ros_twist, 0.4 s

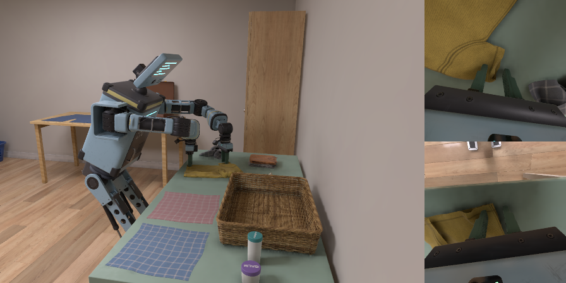R 365 90 21, 0 -1 -100, -14 99 -1, 32. L 568 180 20, 1 0 -100, -60 80 0, 32. Base. Camera 785 -1638 622, -16 95 -25, 99 17 1

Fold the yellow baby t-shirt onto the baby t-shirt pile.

right_twist: {linear: {x: 0.001, y: 0.000, z: -0.005}, angular: {x: 0.00, y: 0.00, z: 0.00}}
right_gripper: {position: 0.032}
left_twist: {linear: {x: 0.000, y: 0.000, z: -0.006}, angular: {x: 0.00, y: 0.00, z: 0.00}}
left_gripper: {position: 0.032}
cmd_vel: {linear: {x: 0.000, y: 0.000}, angular: {z: 0.000}}
